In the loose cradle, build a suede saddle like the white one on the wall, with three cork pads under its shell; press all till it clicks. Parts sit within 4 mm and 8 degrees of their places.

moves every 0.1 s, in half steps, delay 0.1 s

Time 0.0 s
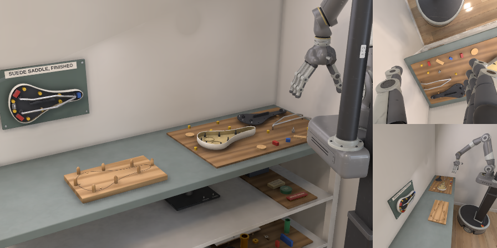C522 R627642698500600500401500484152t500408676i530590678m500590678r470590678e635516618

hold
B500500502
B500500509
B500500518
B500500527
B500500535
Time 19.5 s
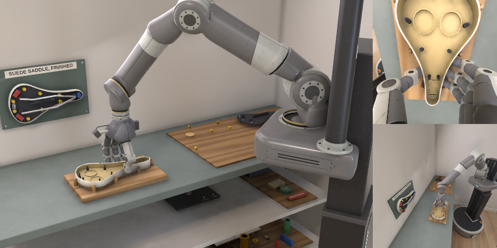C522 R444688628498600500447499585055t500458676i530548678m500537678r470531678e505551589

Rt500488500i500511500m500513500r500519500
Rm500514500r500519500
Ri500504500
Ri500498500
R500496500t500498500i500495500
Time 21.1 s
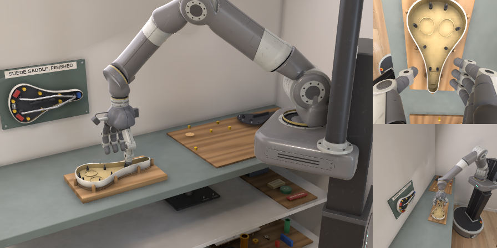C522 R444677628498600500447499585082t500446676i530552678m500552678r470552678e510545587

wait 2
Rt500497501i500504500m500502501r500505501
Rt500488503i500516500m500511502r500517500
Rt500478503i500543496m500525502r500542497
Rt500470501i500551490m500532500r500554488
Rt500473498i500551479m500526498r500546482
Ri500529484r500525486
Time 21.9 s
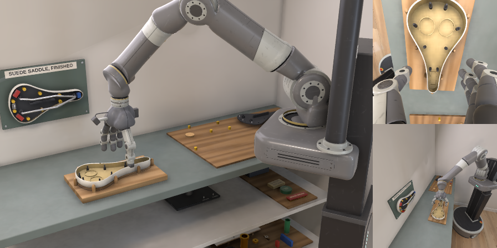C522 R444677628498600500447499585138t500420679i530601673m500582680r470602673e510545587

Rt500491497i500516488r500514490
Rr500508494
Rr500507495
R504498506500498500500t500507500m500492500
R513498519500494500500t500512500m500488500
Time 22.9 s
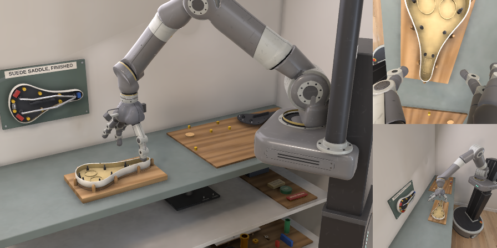C522 R452677641498600500435498576125t500423676i530624657m500572678r470625657e513542596

R566500599501466498500t500507500m500487500
R567500597500466500500t500508500m500488500
R565498598500464500500t500508499m500488500
R565498598501466498500t500509500m500488497
R565500598501466498500t500509500m500488492
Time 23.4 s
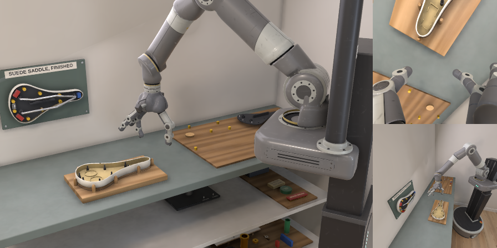C522 R470677668498600500413498549097t500433676i530624657m500553678r470625657e521540616

R565500598500466500500t500510500m500487485
R566500599500466500500t500510500m500489486
R565500598501466498500t500510500m500496493
R565500598501464498500t500510496m500498496e530518558
R561502592500466500500t500512490
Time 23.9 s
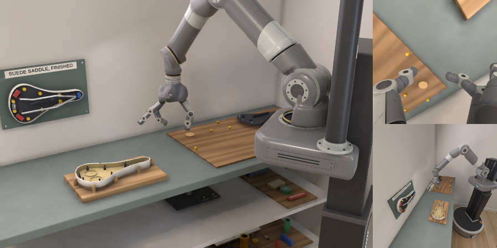C522 R490677698500600500401500514063t500448676i530624657m500534662r470625657e533543637

R554504583500472500500t500512486m500499499
R543518564501478498500t500511489m500498499
R527538541503486499500t500508500i500497503m500492498r500497502
R513546519502492501500t500499499i500501500m500501500r500499500
R504536506t500499495m500503501r500501499
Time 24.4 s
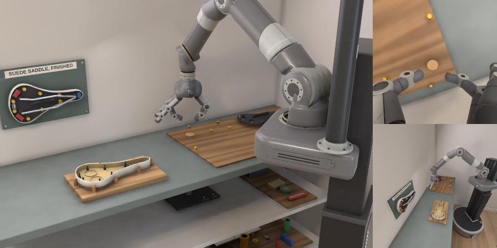C522 R502681715500600500400500493043t500464663i530624657m500531659r470624658e537549648

R502520501t500499495m500504501
R500510500
Rt500500499
hold
hold
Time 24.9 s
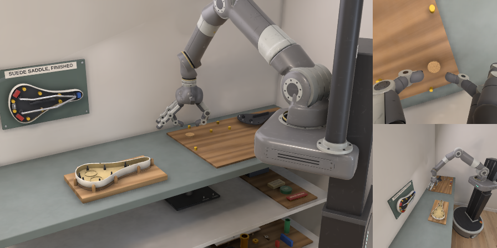C522 R502687716500600500400500492046t500464658i530625657m500533660r470625657e537552650

hold
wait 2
R502512501
R502526501
R501538503
R501540503
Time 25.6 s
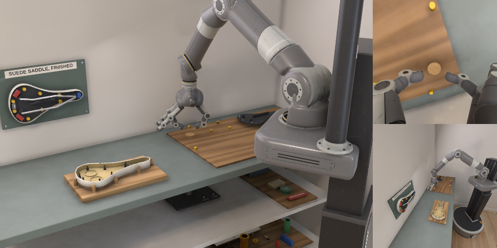C522 R502692716500600500400500492046t500464658i530625657m500533660r470625657e536555652

R502534501
R500522500500500500500
R501512498
hold
R500500500
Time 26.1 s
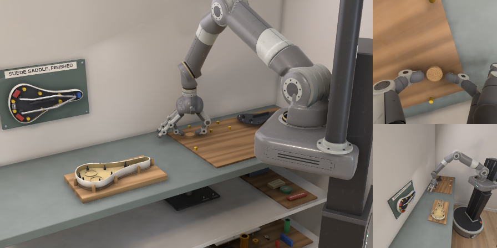C522 R503697716500600500400500492046t500464658i530625657m500533660r470625657e535559654

hold
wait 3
Rt500504500m500495500
hold
Rm500495500
Rt500506500m500495500
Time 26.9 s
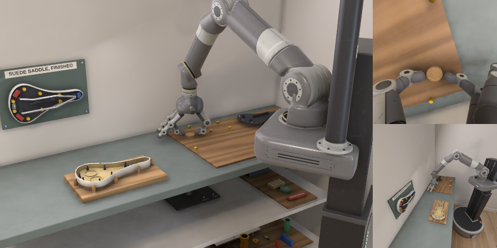C522 R503697716500600500400500492038t500467658i530625657m500529660r470625657e535559654

Rm500495500
Rm500495500
Rt500503500m500495500
Rt500499499m500499499
Rt500502498i500497503m500496498r500496503
Ri500494505m500496498r500493506
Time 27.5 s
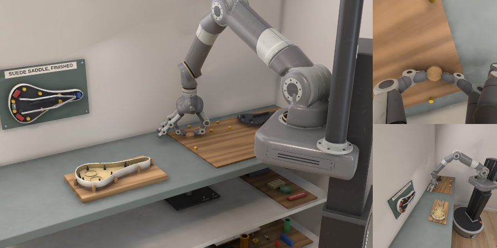C522 R503697716500600500400500492029t500471659i530625657m500524660r470625657e535559654

R500492500t500504498i500493506m500494498r500493506
R500476500t500505498i500493506m500493498r500492506
R500454500i500492506m500492497r500492506
R501436498t500506498i500493505m500491497r500492505
R501440498t500507498i500494504m500490496r500492505
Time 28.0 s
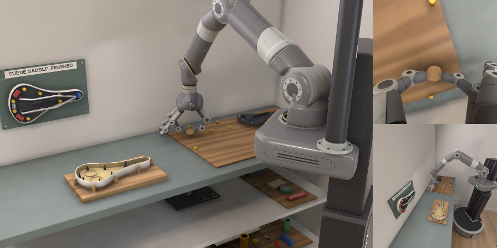C522 R503690716500600500400500492029t500471658i530614666m500523660r470613666e537553651

R500458500i500493505r500492505
R500478500t500507497i500492505m500489495r500492505
R499490502r500492505
Ri500497501r500492504
Ri500497501
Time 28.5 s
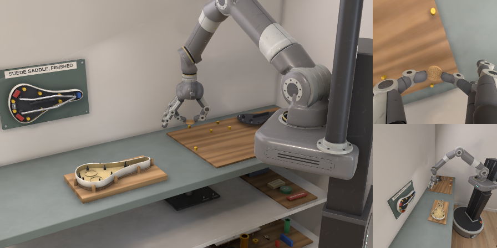C522 R503682716500600500400500492029t500471658i530604672m500523660r470602673e538550649

R500500500i500496502r500496502
Ri500494503r500497501
hold
hold
R494484493i500497501
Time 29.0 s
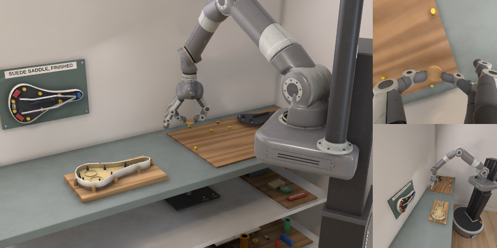C522 R503682716500600500400500492029t500471658i530598675m500523660r470594676e538550649

R487472485
R467474462
R447484438499498502500
R430494419e471482453
R422498411499498502500e464486450
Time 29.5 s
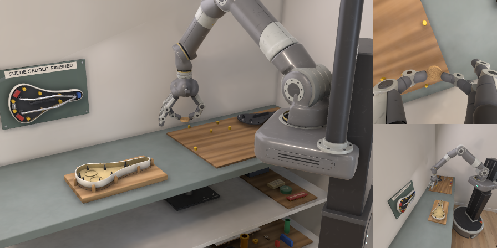C522 R495677708499600500400499491029t500471658i530595676m500523660r470594676e537545643

R419500407499496502500e465488451
R419500408498496504500e469492453
R420500406498498504500e469494453
R419500408498498504500
R418500407500498504500
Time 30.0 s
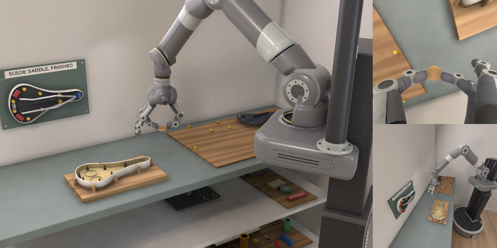C522 R471677680496600499401496489029t500471658i530595676m500523660r470594676e525542627

R418500407
R418498405498498504500
R419500408498496504500
R421500408498496504500
R419500408
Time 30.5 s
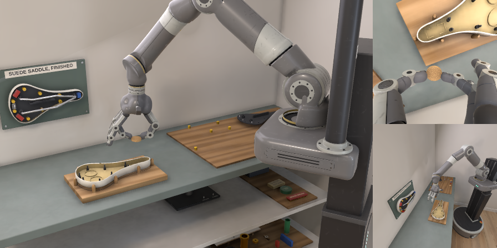C522 R450677657494600499401494487029t500471658i530595676m500523660r470594676e518544617

R420500406501498503500
R419500408500496504500
R421500408
R425502415500498504500
R438514429500498504500
